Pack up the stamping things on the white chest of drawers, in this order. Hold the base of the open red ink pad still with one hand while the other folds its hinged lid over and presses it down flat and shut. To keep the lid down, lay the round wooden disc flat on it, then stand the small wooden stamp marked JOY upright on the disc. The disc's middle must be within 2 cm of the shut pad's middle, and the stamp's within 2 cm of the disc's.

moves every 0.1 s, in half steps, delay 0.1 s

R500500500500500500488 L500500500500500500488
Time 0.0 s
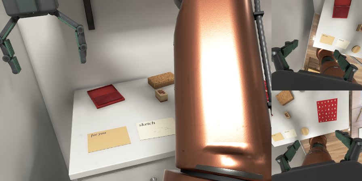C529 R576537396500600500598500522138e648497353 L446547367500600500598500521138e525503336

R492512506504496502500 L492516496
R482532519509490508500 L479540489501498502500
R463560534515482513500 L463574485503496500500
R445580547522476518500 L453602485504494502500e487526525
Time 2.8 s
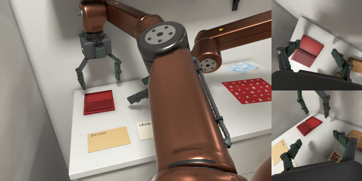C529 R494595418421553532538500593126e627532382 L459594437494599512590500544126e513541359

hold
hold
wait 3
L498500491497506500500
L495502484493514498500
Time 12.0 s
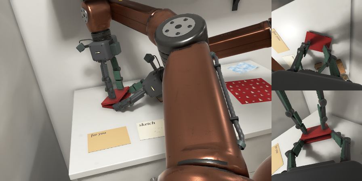C529 R481603420420553530535500594109e615542384 L474594422511599496535500594056e522538358

L509524498
L508526497
L504524499
L504524499
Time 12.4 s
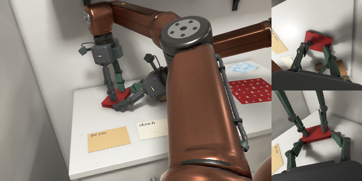C529 R481603420421553530535500594110e615542384 L475596421511599496535500594056e524539358

L503524500
L503524500
hold
hold
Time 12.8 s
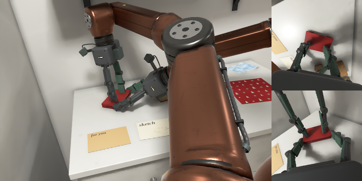C529 R481603420420553530535500594110e615542384 L475597421510599497535500594057e525540358

L502522499499500498500
hold
hold
hold
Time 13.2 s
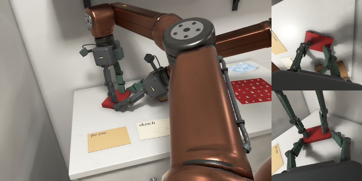C529 R481603420420553530535500594110e615542384 L476597421509599497535500594057e525540358

L501524502
L501528502
L501532502
L500534500
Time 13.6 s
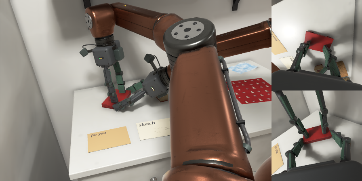C529 R481603420420553530535500594110e615542384 L476598421509600497535500594057e526540358

L500534500498500497497
hold
hold
hold
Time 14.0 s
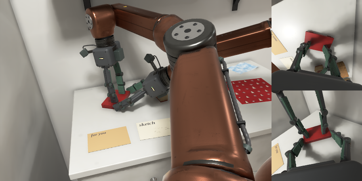C529 R481603419420553530535500594110e615542384 L475598421509600496535500594057e526541358

hold
R498500501500498500516 L501518502
R502498499 L501506502
R515482496 L501504502
R535460493500500497500
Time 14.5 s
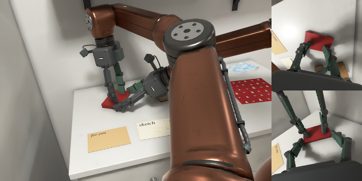C529 R481603419420553529535500594116e615543385 L475598421509599496535501594056e525541358

R568448490498502494500
R597454491497502490476
R618470495495502486500 L500506497502508499500e500494500
R626482499492502483500e608482490 L498506494502518499500e502496499
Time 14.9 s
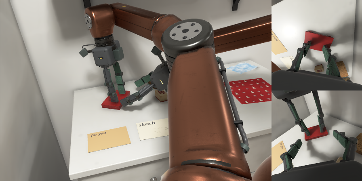C529 R490596418422555530536500593126e624537383 L475598421510599496535500594054e525541358

R628488499491502482500e609500491 L493506488500528500500
R629490497491502482500e612526494 L491506485500536500500
R629492484493502481500e611530490 L488506481499542498500e500498497
R628494472491502479500e603516483 L489506483499544498500
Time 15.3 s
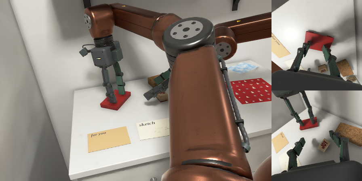C529 R511593418428563529537500593102e643535382 L475598420509599495547500588055e525540358

R618492450491502479500 L487506483499544498500
R605492429490502477500 L484506482500544500500
R590496410489502476500 L483506485500544500500
R577496397489502476500e539454462 L483506485498544501500
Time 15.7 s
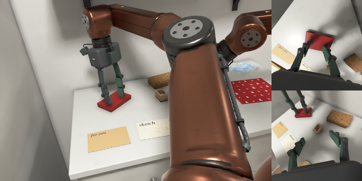C529 R532592411436572527538500592102e659536378 L473598417508599493568499574055e525539358

R562498387489502476500e526450465 L483506485498544501500
R549498384490502477500 L483506485498542501500
R536500396491502482500 L486508488500536500500
R526500419495502486500 L488506491499528498500
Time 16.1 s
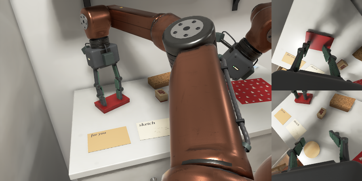C529 R543591393446581523540500592102e665528371 L470598415506599491584500554055e526539358

R513502452 L491506495497518500500
R504502476
R499502493498500497500
R499500498
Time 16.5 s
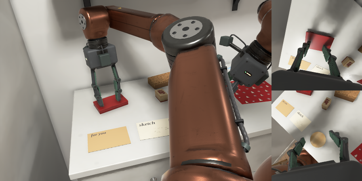C529 R547591382451584523541499591102e665524369 L468598414505599490590500543055e525540358

L500506500500500500500
hold
R500502500 L499506498
R500516500 L490506497
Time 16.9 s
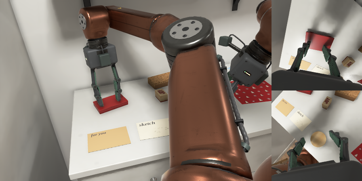C529 R547591382452585522541500591102e665524370 L468598414505599490590500543055e525540358

R499534498 L482502496e487496500
R499548498 L480480490e486484495
R498552497 L484454479500504500500e497470487
R500542497e493508508 L487440447503518500500e524458482
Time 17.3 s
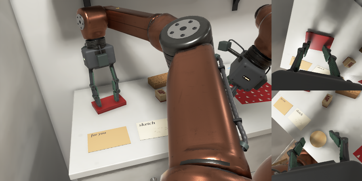C529 R546596382452585522541500591102e664526371 L466597413505599490590500543055e524539358

R500528497500500500468 L484442414504534502500e549452472
R500516497 L480456386504544499500
L477464376503548500500
R500502500 L477464369503546500500
